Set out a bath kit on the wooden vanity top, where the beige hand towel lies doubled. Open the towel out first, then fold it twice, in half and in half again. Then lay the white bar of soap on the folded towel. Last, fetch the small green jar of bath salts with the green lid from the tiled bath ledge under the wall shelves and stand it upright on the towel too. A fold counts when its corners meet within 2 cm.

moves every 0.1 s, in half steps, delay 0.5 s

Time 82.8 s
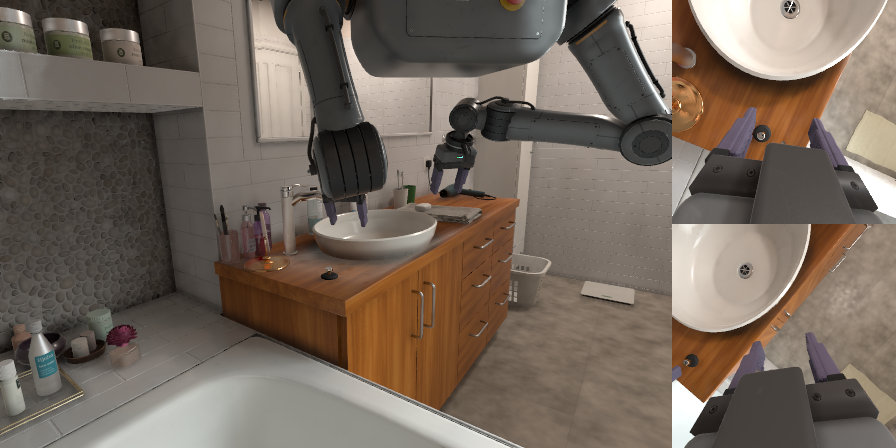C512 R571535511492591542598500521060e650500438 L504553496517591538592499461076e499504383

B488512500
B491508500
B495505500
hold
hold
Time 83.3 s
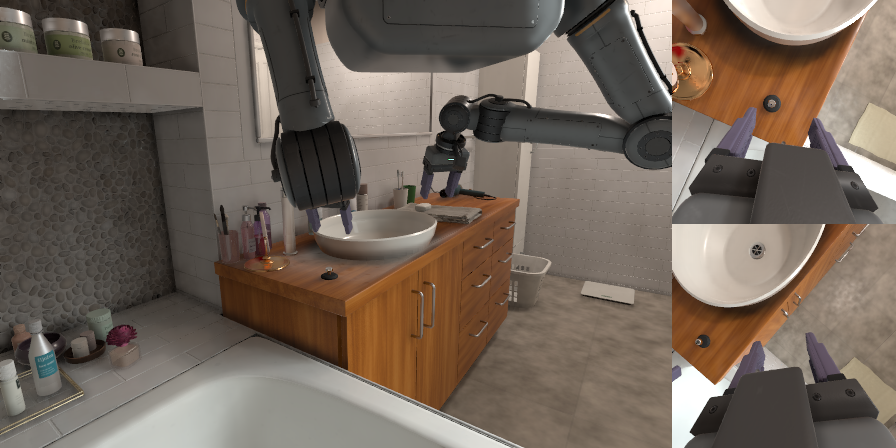C512 R561535495492591542598500521060e641500424 L493553480517591538592499461076e490504369

hold
hold
hold
hold
L484502496502494499500
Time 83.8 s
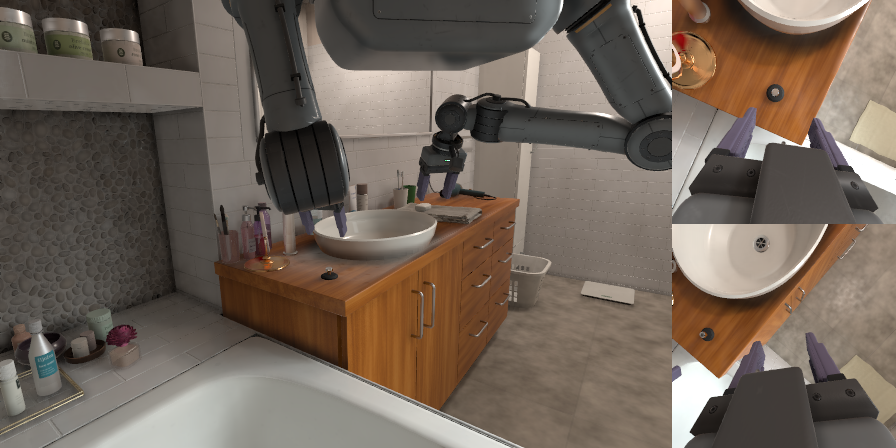C512 R559535492492590542598500521060e639500421 L491553478517591539592500461076e488504366

L471504494502490499500
L479504494e494498493
Le459508495
hold
L498500501500498500500e462508499
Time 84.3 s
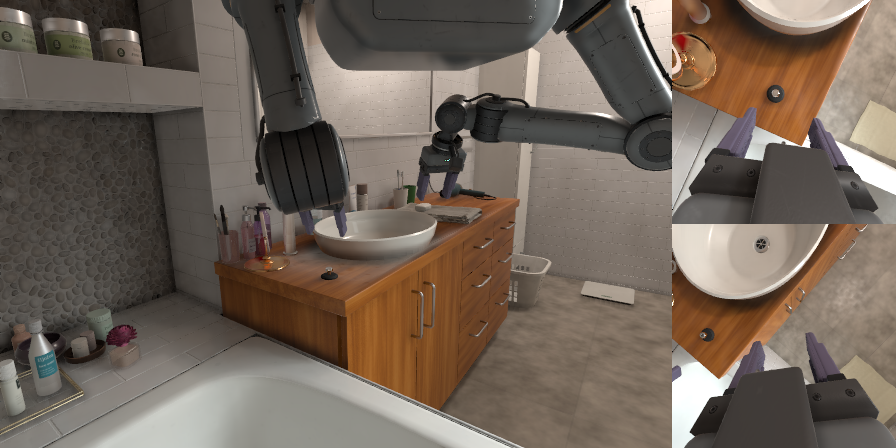C512 R559535492492590542598500521060e639500421 L491553478517591539592500461076e490503366

L471506494502488499500e469500488
L429510485504476501500e501488477
L408514479506466500500e530480474
L401516477508464500503
L396516479509464502500
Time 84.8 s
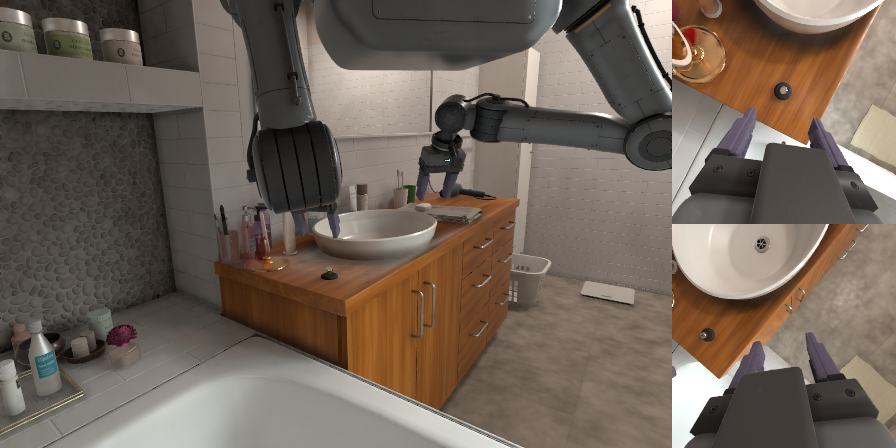C512 R559535492492591542598499521060e639500421 L488553477515590540594500466076e484504365

L393516477507464502500
L395516477507464502500
L397516476506462500500
L397516474506462500500
L395514477507464502500
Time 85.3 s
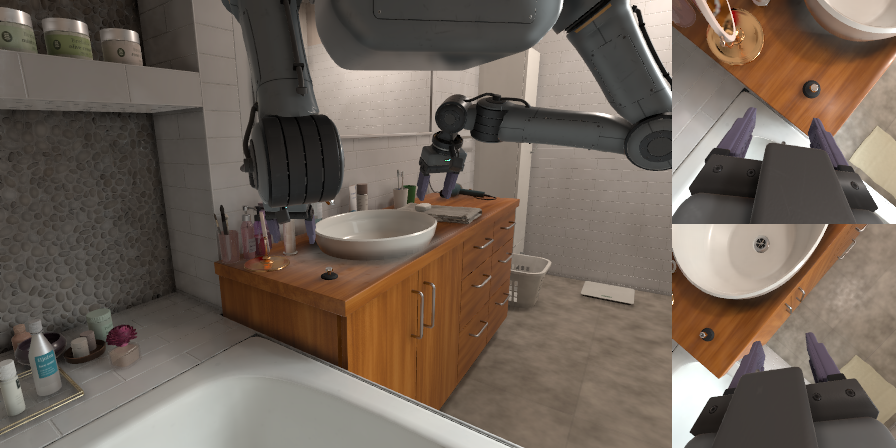C512 R559535492492591542598500521060e639500421 L466557472503588548600501491076e488501360

L400514477507464502500
L406512478507466502500
L426510482504474501500
L450508487504482501500
L475504493
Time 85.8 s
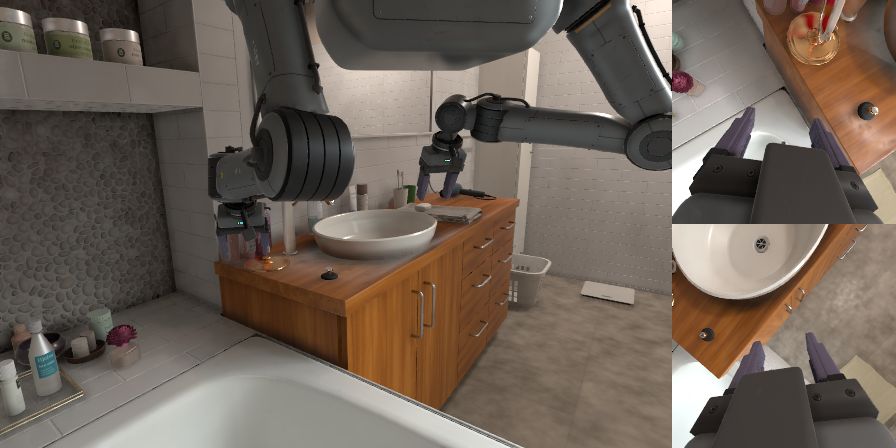C512 R559535492492591542598500521060e639500421 L435562465483584551596501529079e488501361

hold
hold
hold
hold
L500500500
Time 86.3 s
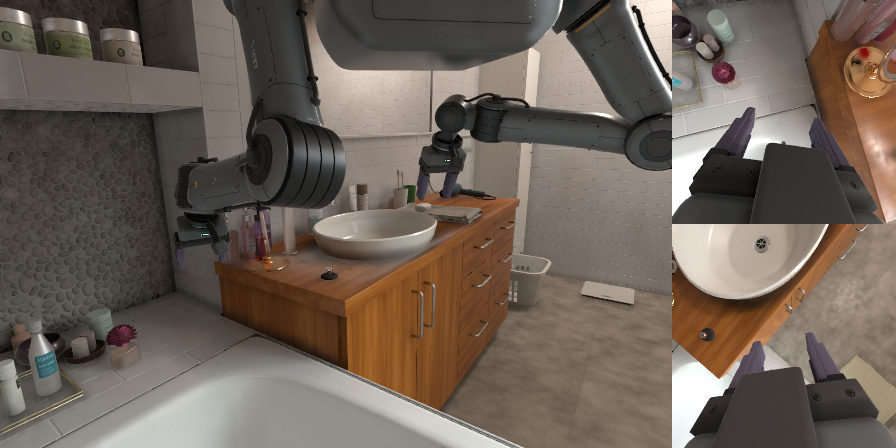C512 R559535492492590542598500521060e639500421 L418564461472582550587500549079e486503363

B502503500
L500500500500498500500 B507511500
B512520500
B517529500
L494498502 B522537500
B526544499
B529549499
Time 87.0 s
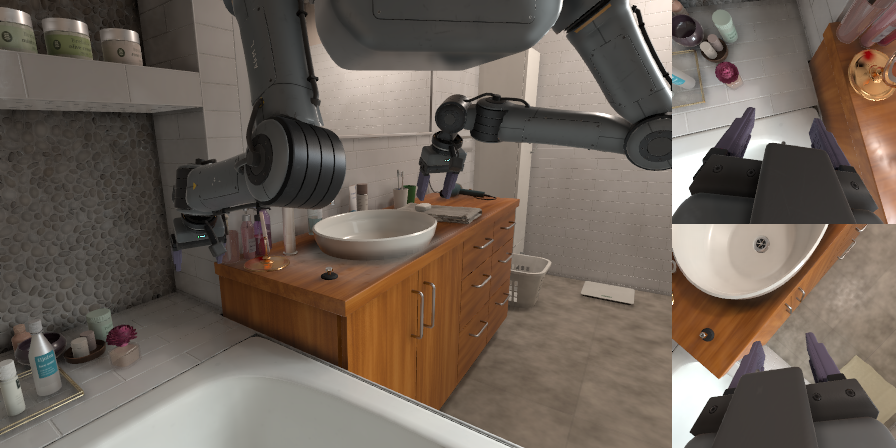C512 R559535492492591542598499521060e637500422 L417564461472582550587500549079e484503364

B532553500
B533555500
B534556499
B534557499
B533555500
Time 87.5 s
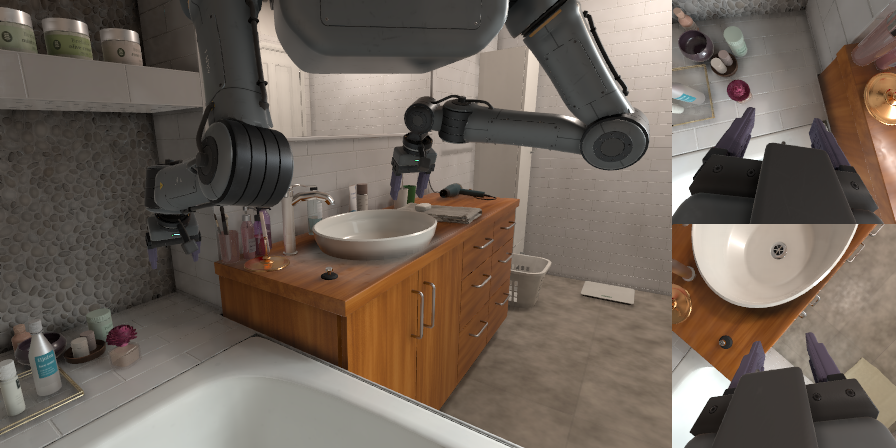C512 R537535500492590542598500521060e614500430 L395564469472582550587500550079e461503372

B530551500
B527546499
B524541499
B521534500
B516526500
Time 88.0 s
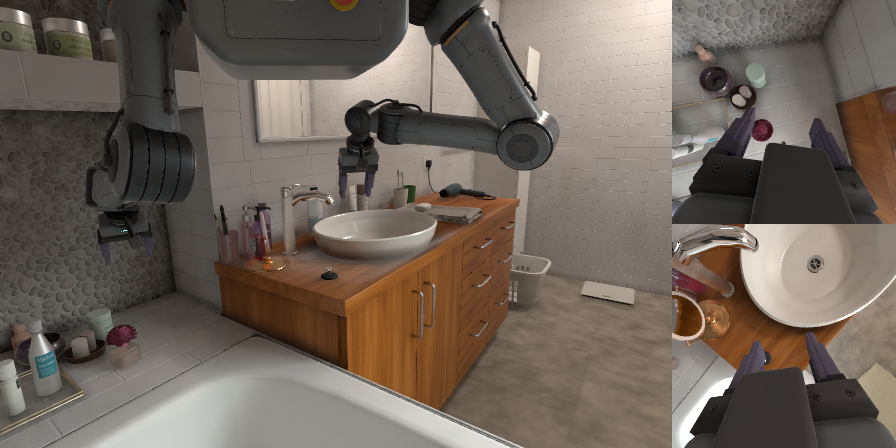C512 R503535512492590542598500520060e580500442 L361564481472582550587500549079e426503384

B510517500
B504508500
hold
hold
hold
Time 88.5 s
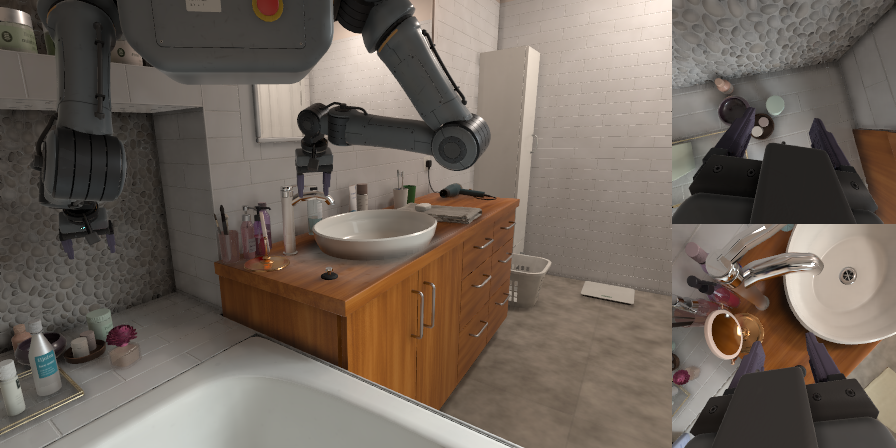C512 R478535521492590542598500520060e557500450 L336564490472582550587500549079e403503392

hold
hold
hold
L499514502
L497530503
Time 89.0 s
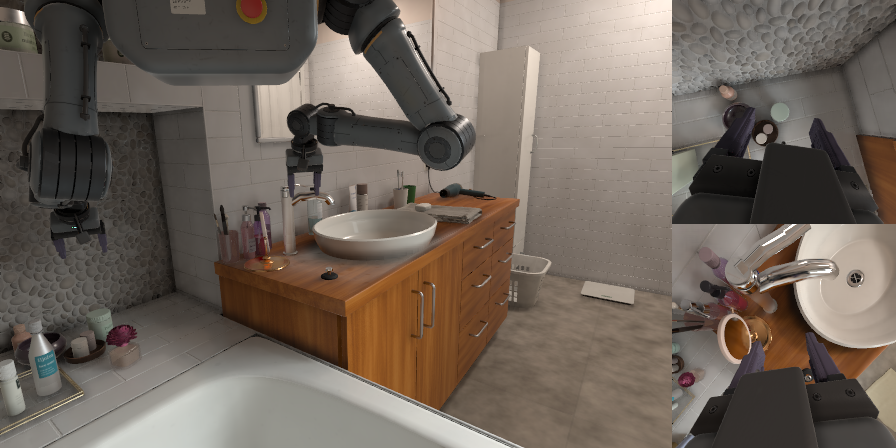C512 R475535522492591542598499520060e555500450 L333564491472582550587500549079e401503393

L496552507
L494572508
L493584511
L491588511
L492586509
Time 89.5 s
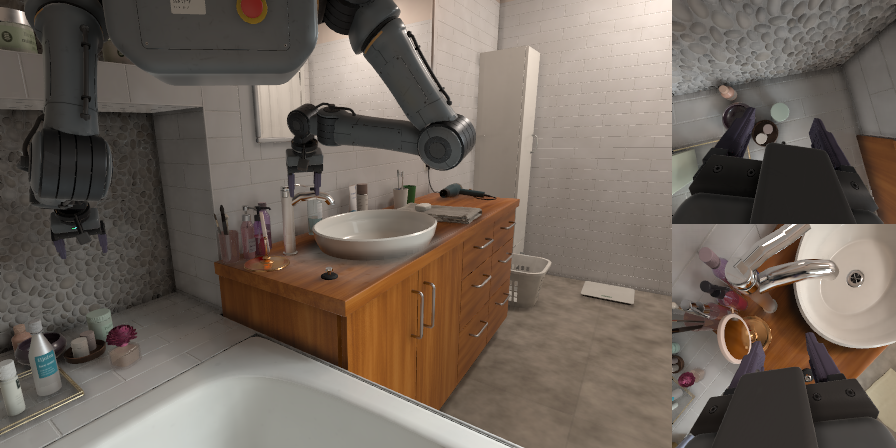C512 R475535522492590542598500520060e555500450 L332567491472582550587500549079e401503394

L494578508
L495558506
L497538505
L498518501
hold
